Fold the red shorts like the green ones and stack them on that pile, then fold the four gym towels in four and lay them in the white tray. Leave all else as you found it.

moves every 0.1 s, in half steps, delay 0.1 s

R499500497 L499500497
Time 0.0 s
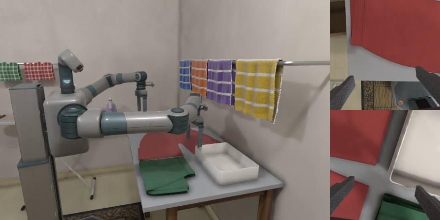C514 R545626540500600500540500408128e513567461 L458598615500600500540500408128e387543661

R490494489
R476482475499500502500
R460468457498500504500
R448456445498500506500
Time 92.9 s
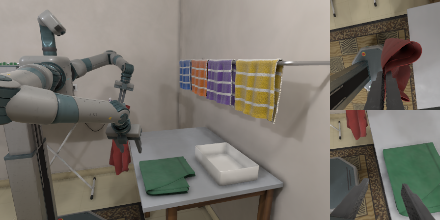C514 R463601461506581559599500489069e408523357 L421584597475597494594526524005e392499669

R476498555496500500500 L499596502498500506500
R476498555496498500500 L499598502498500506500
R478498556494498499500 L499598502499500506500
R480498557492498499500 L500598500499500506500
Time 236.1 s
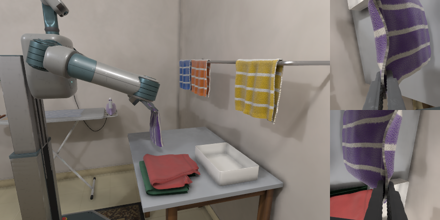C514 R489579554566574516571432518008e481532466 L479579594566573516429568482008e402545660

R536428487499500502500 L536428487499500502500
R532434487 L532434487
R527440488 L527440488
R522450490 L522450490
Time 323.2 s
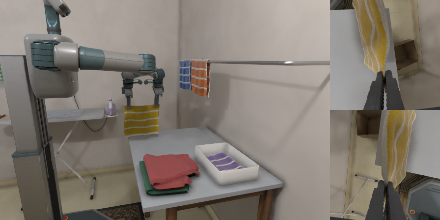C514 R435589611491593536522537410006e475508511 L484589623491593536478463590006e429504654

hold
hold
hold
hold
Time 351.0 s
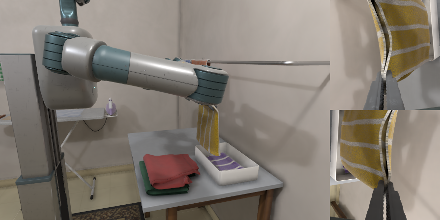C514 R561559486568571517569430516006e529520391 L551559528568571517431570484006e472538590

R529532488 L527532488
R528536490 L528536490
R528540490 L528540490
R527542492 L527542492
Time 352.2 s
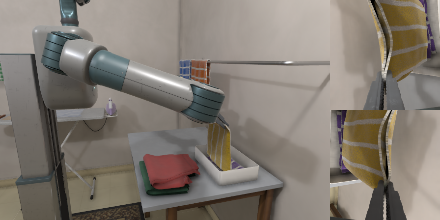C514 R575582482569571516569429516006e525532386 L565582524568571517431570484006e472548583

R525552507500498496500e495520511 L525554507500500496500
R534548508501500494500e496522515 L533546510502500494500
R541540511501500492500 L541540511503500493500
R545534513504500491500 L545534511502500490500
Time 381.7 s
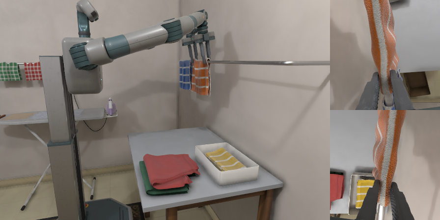C514 R568507577520598505595479523022e507469507 L555507625520598505405521477022e469468658

R494488498 L494490498
R493488497 L494490498
R494490498 L494490498
R494492498500500500497 L494488498
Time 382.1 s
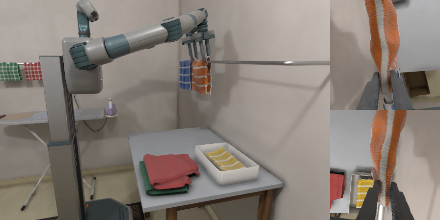C514 R567505577520598505595479523022e507468507 L555505625520598505405521477022e469467658

R494492498 L494490499500500500497
R494492498500500500497 L494490499
R494492498 L494492499500500500497
R494490498500500500497 L494490498
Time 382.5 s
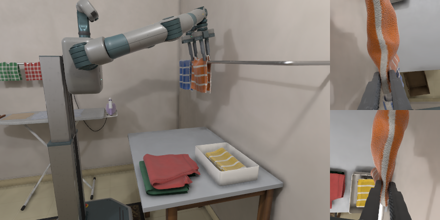C514 R567503577520598505595479523016e506467508 L555503625520598505405521477018e469466658

R493490497 L494490498500500500497
R493490497500500500497 L494490498
L494494498500500500497
R494496498500500500497
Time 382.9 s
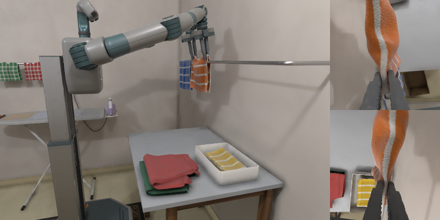C514 R567501577520598505595479523010e506466508 L555501625520598505405521477015e469465657

hold
hold
hold
R496502498500500500497 L496500498500500500495
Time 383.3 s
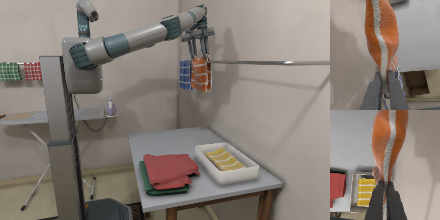C514 R566501576520598505595480523007e506466508 L554501625520598505405521477014e469465657

hold
hold
hold
L496502500501500498496
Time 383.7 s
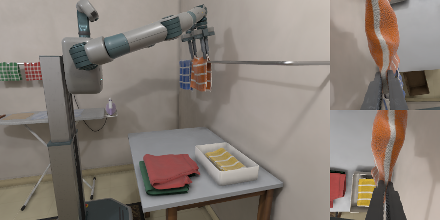C514 R566501576520598505595480523006e506466508 L554501625520598505405520477012e469465657

R496500498501500498504
hold
hold
R496502498500500500500
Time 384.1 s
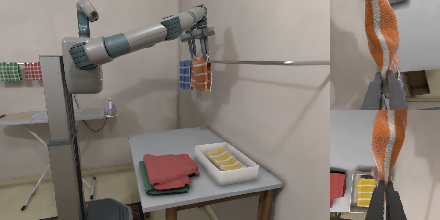C514 R566501576520598505595479523006e506466507 L554501625521598505405521477012e468465658

hold
hold
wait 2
R496500498
L496500498500500500490
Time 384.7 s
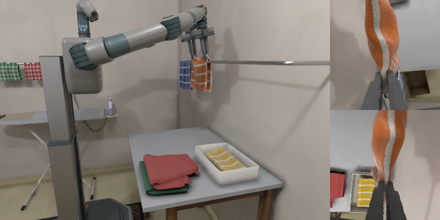C514 R566501576520598505595479523006e506466508 L554501625521598505405521477012e468465658

hold
hold
hold
R494486498502500494500 L494484498502500496500
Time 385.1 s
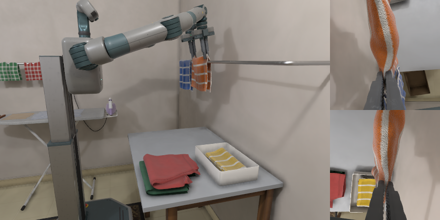C514 R566501576520598505595479523006e506466508 L554501625521598505405521477006e468465658

R490468498502500490500 L493468497502500490500
R486452496504500485500 L486452496504500485500
R481442494503500482500 L483444495503500482500
R479438493504500480500 L478436495504500480500e476464516
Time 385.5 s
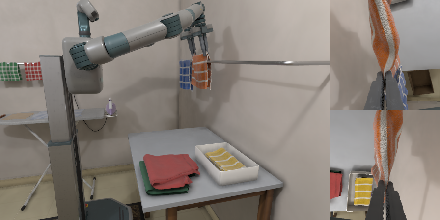C514 R566497576525597506594475522006e506464505 L554497625525597506406526477006e467463659

R476432494505500478500 L478430495505500478500
R473430493506500476500 L475428493506500476500
R469426491506498476500e485460465 L469426491506500476500
R462420488507498475500 L462422488506500476500
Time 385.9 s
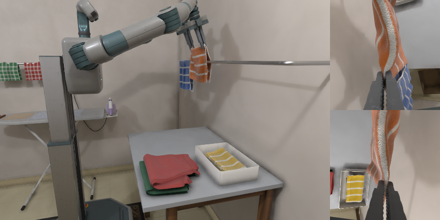C514 R562485576537593508590462522006e504459500 L551485624537593509410538478006e462457664

R456418486507500475500 L455418487507500475500
R448418484507500475500 L449418487507500475500
R442424484507500475500 L443424486507500475500
R435436483506500476500 L436436486506500476500
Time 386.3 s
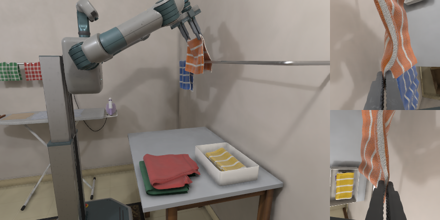C514 R555470573552585512582447520006e501452492 L543470622552585513418553480005e456451668

R430448481507500479500 L431450483505500478500e458470526
R424462478505500483500e476466459 L421462481505500483500
R417468475504500485500e466452453 L414470478504500485500
R411478475504500486500e464452456 L410476477504500486500
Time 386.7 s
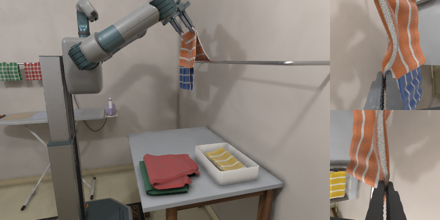C514 R543461571562577515575436518006e498447485 L531461620562577515425564481005e449446673

R409484474503500488500e468458462 L409482478503500488500e450462520
R411494475e465458465 L412492477e452462514
R418504478500500500500e466460472 L417504480500500500500e461468509
R423518478498500506500e475472478 L424518480499500506500
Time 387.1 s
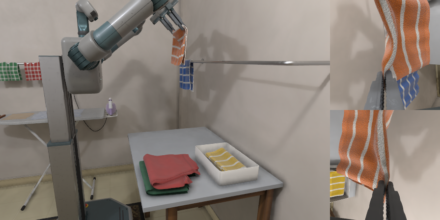C514 R530458567567572516570431517006e491439477 L518458616567573516430569482005e440441677

R430528481499500508500e485486485 L429528483e473482506
R436536481499500508500 L435534483499500506500e468478508
R440536483499500508500 L441538486498500506500e470480509
R444536484498500506500 L445536487498500506500
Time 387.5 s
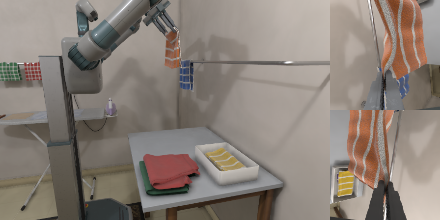C514 R517462564564575516573434518006e488435473 L505462613565575516428567482005e435437679

R452534486498500506500 L451536488498500506500
R469526491 L466526492
hold
R494506498
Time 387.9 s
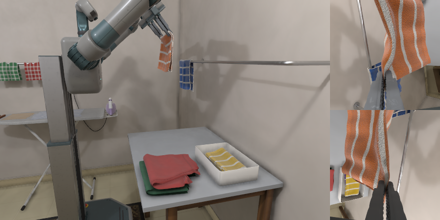C514 R509467562562577515574436518006e488435472 L497467612563576515426565482005e432436681

hold
hold
hold
hold
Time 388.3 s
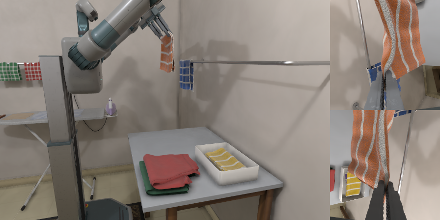C514 R510468562562577515575436518006e488435472 L498468612562577515426564481005e432436681

hold
hold
hold
hold
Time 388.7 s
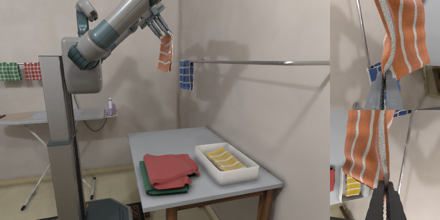C514 R509468562562577515575436518006e488435472 L497468612562577515426564481005e432436681

hold
hold
hold
hold
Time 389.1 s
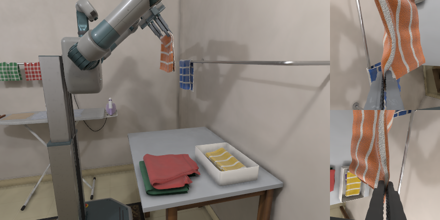C514 R509468562562577515575436518006e488435472 L497468612562577515426564481005e432436681

hold
hold
hold
hold
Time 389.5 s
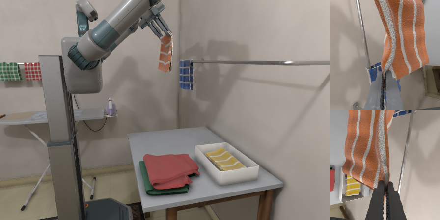C514 R509468562562577515575436518006e488435472 L497468612562577515426564481005e432436681

hold
hold
hold
hold
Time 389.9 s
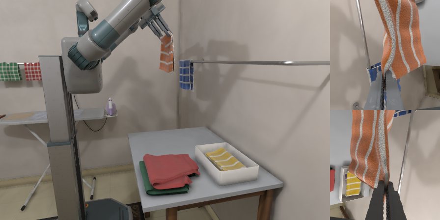C514 R509468562562577515575436518006e488435472 L497468612562577515426564481005e432436681

hold
hold
hold
hold
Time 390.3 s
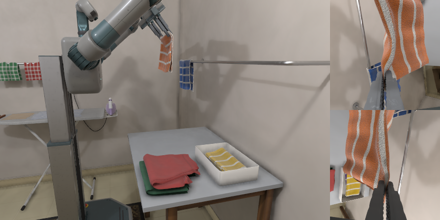C514 R509468562562577515575436518006e488435472 L497468612562577515426564481005e432436681

hold
hold
hold
hold
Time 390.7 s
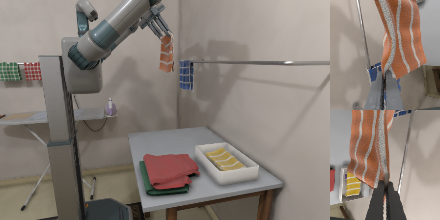C514 R509468562562577515575436518006e488435472 L497468612562577515426564481005e432436681

hold
hold
hold
B498498500
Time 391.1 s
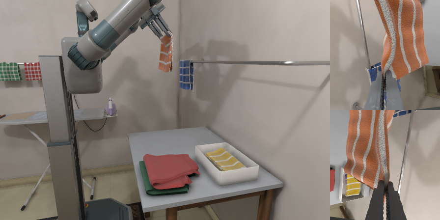C514 R509468562562577515575436518006e488435472 L497468612562577515426564481005e432436681

B490491500
B479481501
R490498487501500498500 B468471501
B461465500
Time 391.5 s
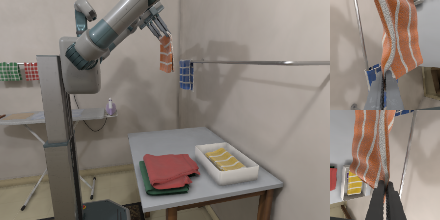C514 R506468558562577514575437519006e484435467 L494469608562577515425564481005e429436676

B457461500
B457461500
B461465501
B469472501
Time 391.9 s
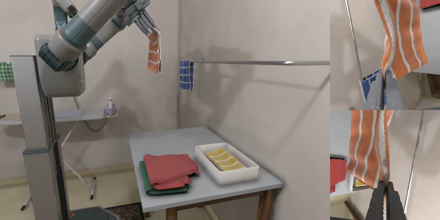C514 R490467533563576515574435518006e471435447 L477467583563576516426565482005e415436656

B479481501
B491491500
hold
hold
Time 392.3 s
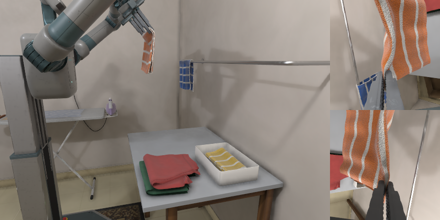C514 R485468526562577515574436518006e464436437 L473468576562577516426564481005e408437646

hold
hold
hold
R491498492
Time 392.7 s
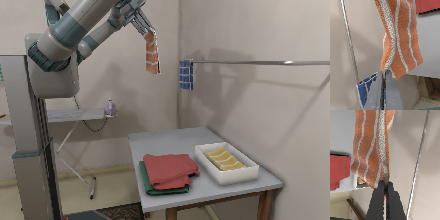C514 R486468528562577515575436519006e464435437 L474468578562577515426564481005e408436646

hold
hold
hold
hold
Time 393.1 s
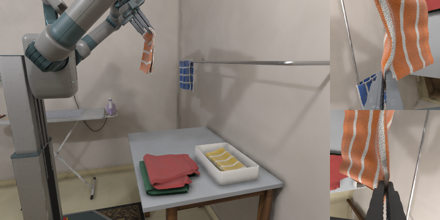C514 R485468527562577515574436518006e464435437 L473468577562577515426564481005e408436646

hold
hold
R494504498 L496504498
R496520505501504503500 L503520508501504503500
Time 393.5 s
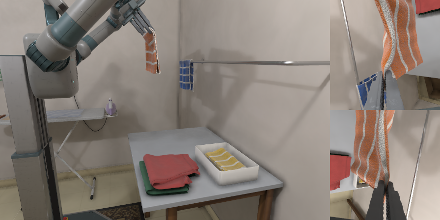C514 R485468527562577515574436519006e464435437 L473468577562577515426564481005e408436646

R496540514499510506500e501494522 L512540518499510506500
R494558524500514511500e496484531 L520556528500514511500
R490568528499518513500e499486539 L522566535499518513500
R487574531500518515500 L521570537499518513500
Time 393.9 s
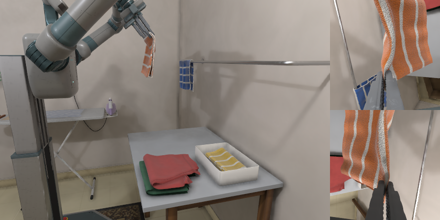C514 R485474529560579512578439514006e464434440 L476474580560579512422561485005e409441649

R485578530500520515500 L521576537501520513500
R484582532500522515500 L524580536500522515500
R483586534499524517500 L525584539499524517500
R479590539501526518500 L525586539499524517500
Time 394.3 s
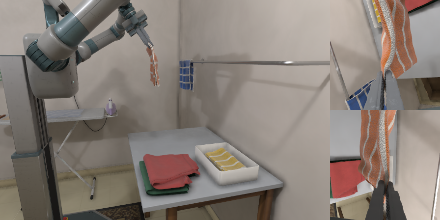C514 R483486535555583505583445506006e467435449 L480485586555583506417555494005e409452656

R476592542500526520500 L523588543501526518500
R472594545500526520500e522530577 L521590542501526518500e496560529
R471594546500528520500 L519590541500528520500e496556524
R469592548502528520500 L518590540500528520500
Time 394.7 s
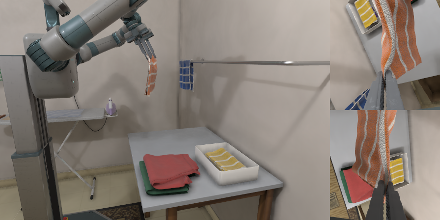C514 R480503543544590497589456491006e471440461 L485502594545589497411545508005e409464663

R465592550506530522500 L514592539502530520500
R461588555508532523500 L513590540507532520500
R460588559510534522500 L513588540510534522500
R454584561512534523500 L512586542512534523500
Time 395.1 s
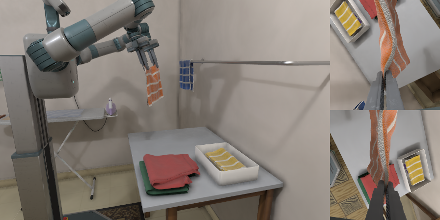C514 R474518553531595492591468474006e474448474 L488517602533594492409534525005e408473666

R451584564514534523500 L512584542514536523500
R448580565514534523500 L510582541514536523500e530526487
R447580567514536523500e515572556 L509582541514536523500e530524485
R445578568514536523500 L505580539514536523500e531524483
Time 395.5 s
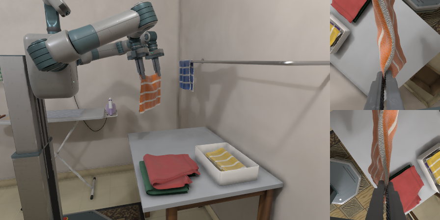C514 R467533564517598494587482454006e477458485 L491532609518598494413518546005e412480665

R444578570514536523500 L501580538515536522500e535524480
R444578570514534523500 L499578532513536521500
R445578568515534522500 L496578529515536522500
R446576566515534520500 L492576523515536520500
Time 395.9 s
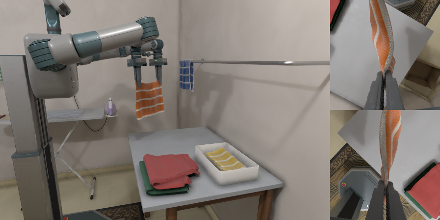C514 R459544575505600498578495437006e479470495 L491544615505600498422505562005e417484663

R446574566517536516500 L488576517516536518500
R444572570518536514500 L484572513516534513500
R440570570517534512500 L482570512517534512500
R439566572518532510500 L478566510518534510500
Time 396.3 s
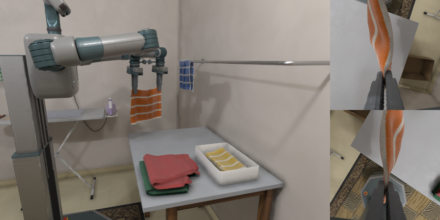C514 R449559589494599509561511421006e479481502 L490558619494599508438490578005e421489660

R440564568518532510500e487546540 L476566509518534510500e517518486
R445562561518532510500 L478564506518532510500e520516485
R451562553518530510500 L481562503516530509500
R460562544516528509500 L484562502514528508500
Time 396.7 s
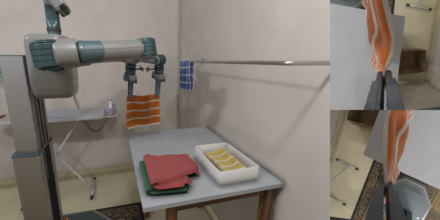C514 R440569601491598519544521413006e477489509 L486569622492598520455479587005e424493658

R466562538515526506500 L485562500514528508500
R475560528515524506500 L487560501514526508500
R482558521515522506500 L490558498513522506500
R491556511515518506500 L495556496513518506500
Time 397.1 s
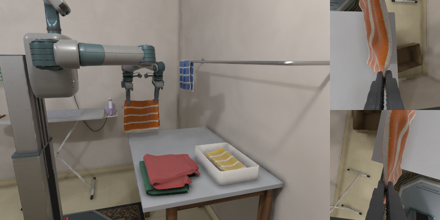C514 R435580608491595529530530409006e475498513 L484580622491595529471470591005e426498656

R493554506513514506500 L499554491514514504500
R497538503 L499538491
R498520499506504501500 L501520494
R498506499
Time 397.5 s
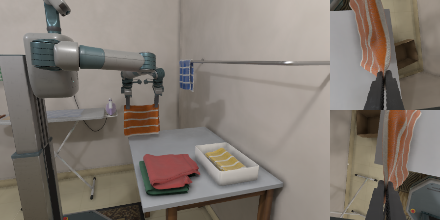C514 R434588609491593536522537410006e476507511 L484588621491593536478463590005e430502653

hold
R496500498500500500500
hold
R499500497
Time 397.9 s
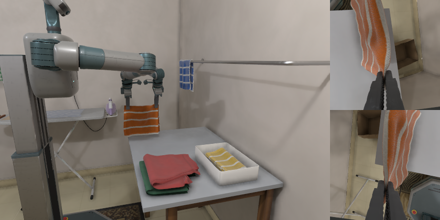C514 R434588609491593536522537410006e476507510 L484588622491593536478463590005e430503652

hold
hold
hold
R502500496 L499500497502500501500
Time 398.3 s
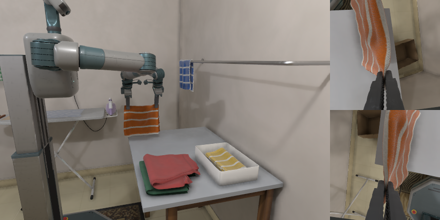C514 R434588609491593536522537410006e476507511 L484588621491593536478463590005e430503652

hold
L500500496
hold
hold
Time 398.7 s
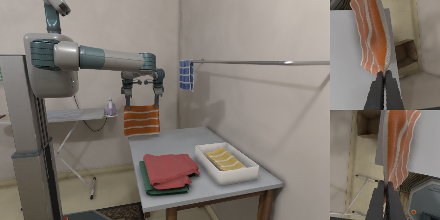C514 R434588609491593536522537410006e476507510 L484588621491593536478463590005e430503652

hold
hold
R500504496 L499502497
R501516494 L501514494
